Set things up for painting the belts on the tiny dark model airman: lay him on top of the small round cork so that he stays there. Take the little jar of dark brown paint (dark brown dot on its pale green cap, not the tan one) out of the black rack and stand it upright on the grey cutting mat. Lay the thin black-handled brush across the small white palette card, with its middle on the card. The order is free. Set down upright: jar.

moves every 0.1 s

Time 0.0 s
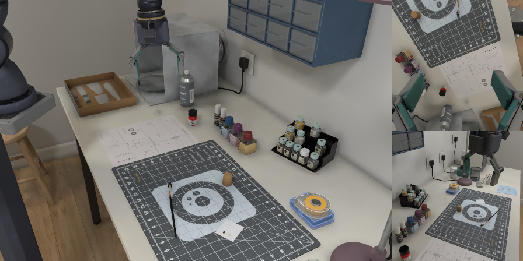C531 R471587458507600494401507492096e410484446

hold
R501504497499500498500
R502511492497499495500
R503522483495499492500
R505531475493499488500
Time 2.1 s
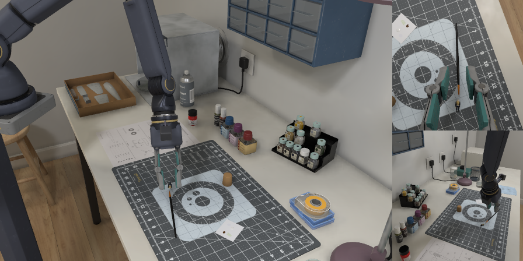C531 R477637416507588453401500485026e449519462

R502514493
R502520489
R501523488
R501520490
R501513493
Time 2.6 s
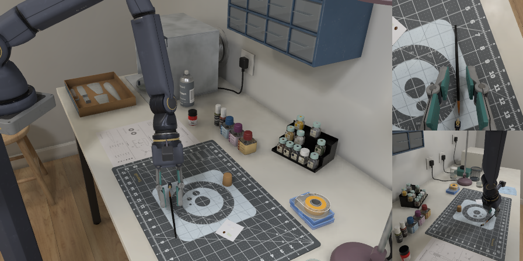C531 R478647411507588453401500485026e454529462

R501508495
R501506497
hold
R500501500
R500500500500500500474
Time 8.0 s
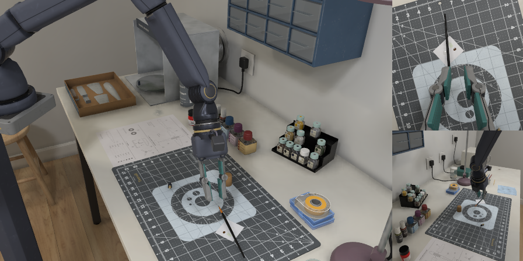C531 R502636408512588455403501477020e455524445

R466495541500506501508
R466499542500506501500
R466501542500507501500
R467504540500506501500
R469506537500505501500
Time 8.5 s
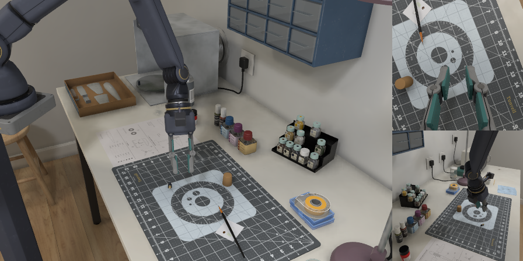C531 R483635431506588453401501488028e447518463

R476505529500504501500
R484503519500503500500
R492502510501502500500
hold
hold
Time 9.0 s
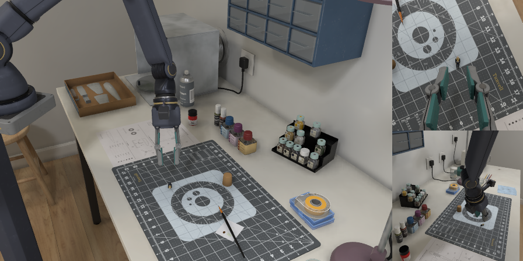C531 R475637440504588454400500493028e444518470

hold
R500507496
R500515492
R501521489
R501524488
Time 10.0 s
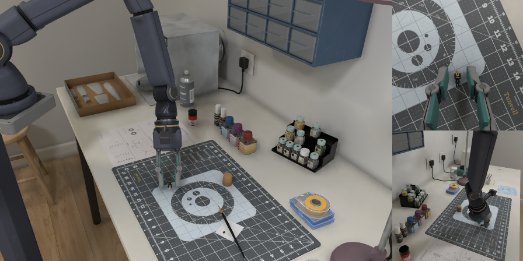C531 R476650433504589454400500493028e451529470

R500501499
hold
R500500500500500500490
R500500500500500500481
hold
hold
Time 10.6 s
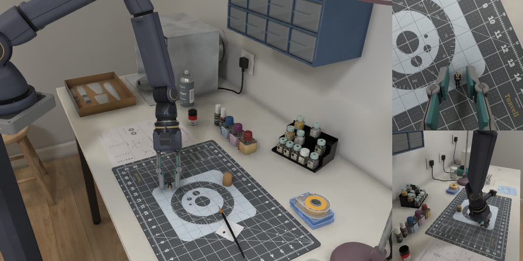C531 R476650433504589454400500493023e451529470

hold
hold
hold
R500500500500500500497
hold
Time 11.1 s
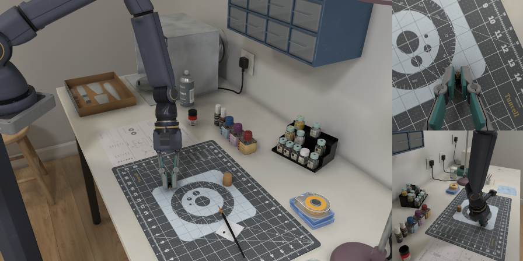C531 R476650433504589454400500493010e451529470

hold
hold
hold
R500492500
R501482500
R507472501500497500500
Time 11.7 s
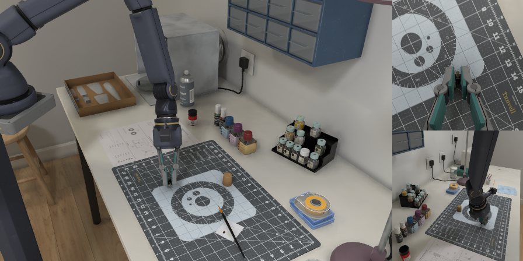C531 R476646433504589454400500493010e449526469

R515466502500494500500
R528474503501489501500
R541486504501484501500
R546494504500481500500
R546498505500481500500
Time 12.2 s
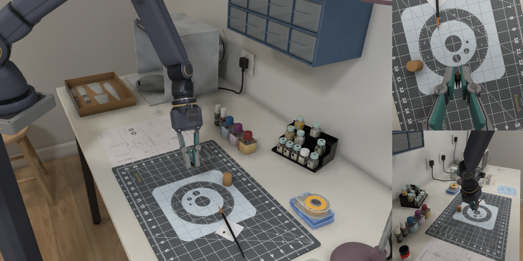C531 R493635435514589457405500469010e449519461

R545501505500482499500
R541503504499483499500
R532504504499487499500
R521503502500491499500
R511502501500495499500
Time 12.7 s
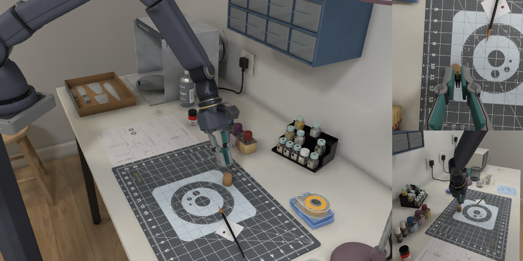C531 R512636437525589461416500445010e454525456

hold
hold
hold
R501505498
R503510496
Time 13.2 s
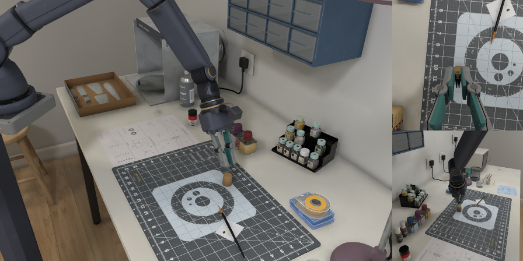C531 R513637437526588461417500444010e454526456

R503512496
R502512498
R501510499
R501506500500500500510
hold
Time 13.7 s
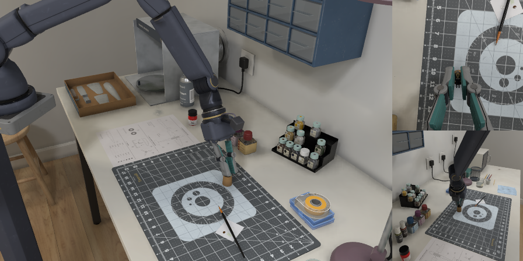C531 R514642436526588461417500444010e456531456

R500501500
hold
hold
hold
hold
hold
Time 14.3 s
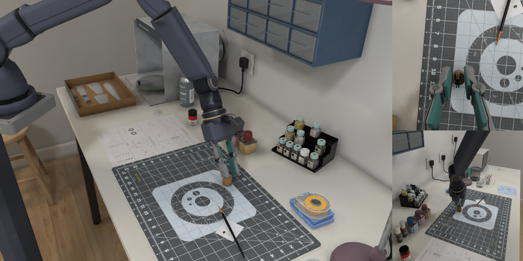C531 R514643436526588461417500444020e457531456

R499492501
R499483503
R504475509501496499500
R511472515503491499500
R522479524505484498500
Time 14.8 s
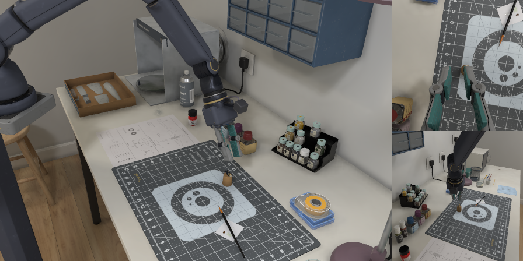C531 R518631441531589467423503436020e453524454

R533489531506478497500
R537495535505475497500
R537498535505475497507
R537502536505475499500
R537504535504475500500
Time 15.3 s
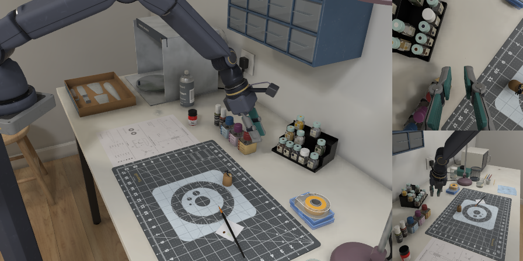C531 R537630461543590493460512409022e458530445

R535506533503476500500
R531507530503479501500
R524507522502484501500
R516505514502489500500
R508503508
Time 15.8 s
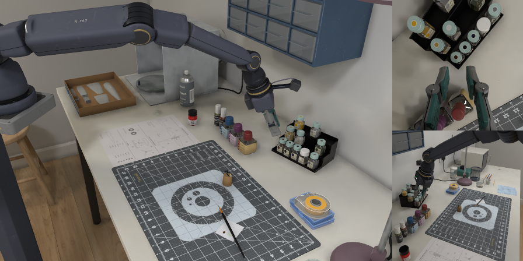C531 R550633473541591509489515402027e463551441

hold
hold
hold
R502506500500499500500
R505512501
R506517503
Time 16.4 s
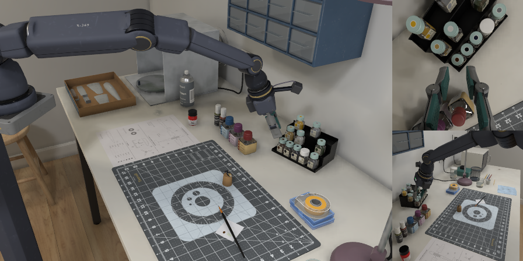C531 R551635474541591510490515402027e464555442

R507518502
R505514501
R503509501
R503507500
R503506500
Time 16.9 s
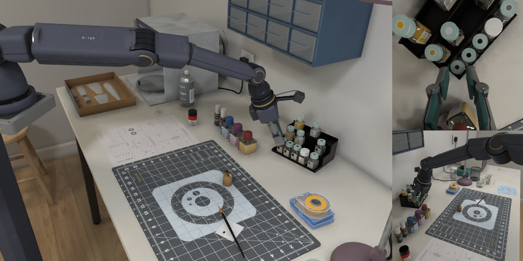C531 R554642474541591510490516402027e463566447

hold
hold
hold
R500500500500500500488
hold
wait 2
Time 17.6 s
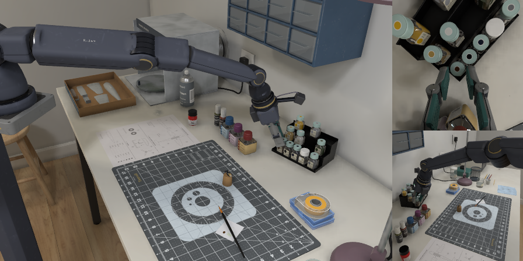C531 R554643474541591510490516402025e463568447

hold
hold
hold
hold
R500500500500500500490
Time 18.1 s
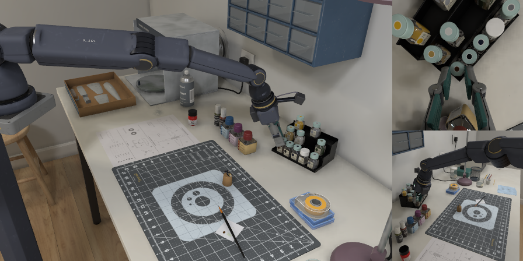C531 R554643474541591510490516402021e463568447

hold
R500497500
R500492500
R500485499
R498478498
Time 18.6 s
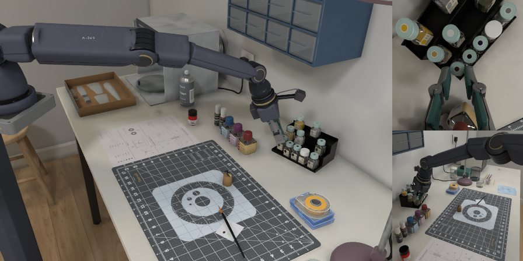C531 R554639474541591510490516402021e464564446

R494473495
R491471491
R490474491
R491480493
R494488495
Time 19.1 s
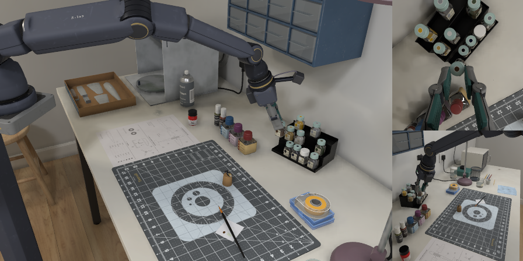C531 R550626471541590510490516402021e463546438

R498495498
hold
hold
hold
R492501498
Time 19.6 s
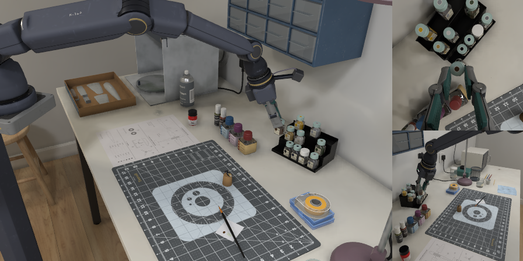C531 R549624470541591510490516402021e462544437

R482501495
R471501492
R461503489
R455506487
R452508487
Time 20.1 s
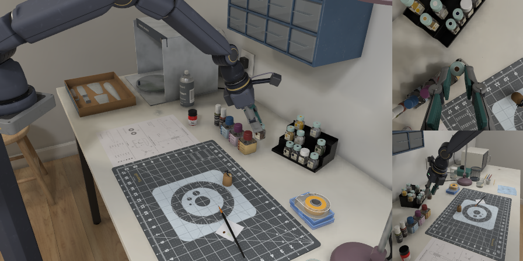C531 R532626465542590510490516402021e457527433

R452512487
R454516487
R457520488
R462522490
R477523494
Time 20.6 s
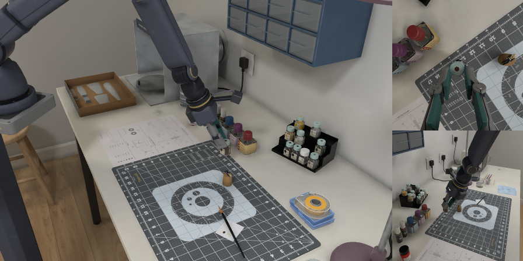C531 R508635458541590511490516402021e451517450

R492523497
R498518499
R500511500499500500513
R500505501
hold
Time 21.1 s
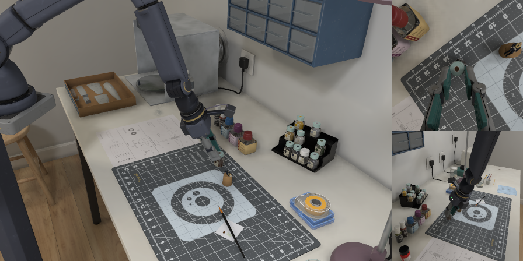C531 R506643457541591510490515402021e452523458

hold
hold
hold
hold
hold
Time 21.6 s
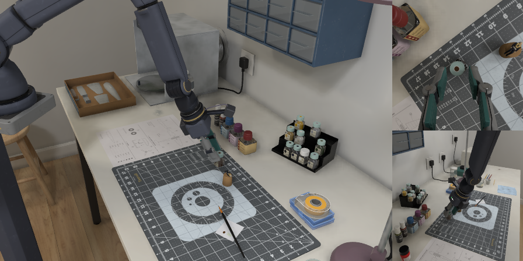C531 R506643457541591510490515402034e452523458

R499493500
R498484499500500500540
R495473499500500500540
R490467499500500500540
R483463498500500500540
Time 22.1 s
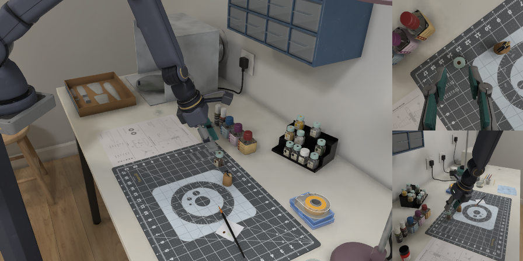C531 R504632457541590510490515402034e447514454

R477463497500500500540
R475464496500500500540
R476468497500500501540
R481476498500500501540
R487485498500500500535
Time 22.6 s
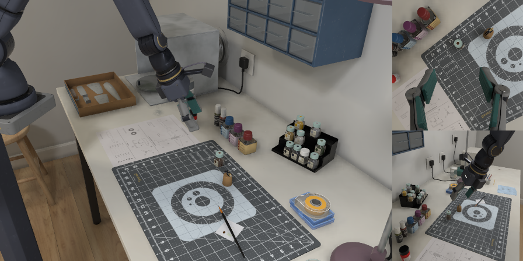C531 R492614455541591509490515402070e433497446

R493493499
hold
hold
hold
hold
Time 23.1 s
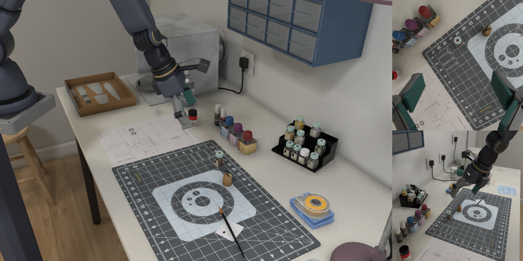C531 R490612455542590509490515402096e431495445

hold
hold
hold
hold
hold
